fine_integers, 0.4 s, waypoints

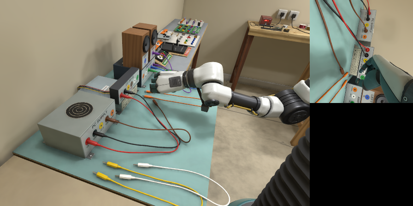R 575 -394 75, 31 -77 -56, 94 33 7, 9, tips 15 29 125, 15 64 126, 6 43 74, -10 40 66, -21 39 59. Base. Camera 677 229 464, -13 -80 -59, -99 11 6
57475,-39445,7529,13213,18019,-6229,889,1454,2944,12463,1546,6351,12557,646,4315,7399,-970,4015,6567,-2122,3884,5941,0,0,0

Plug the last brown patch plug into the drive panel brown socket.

57489,-39584,1003,13618,17806,-6349,835,1472,2931,12484,1536,6331,12555,640,4304,7361,-979,4010,6532,-2094,3884,5942,22,-14,-3
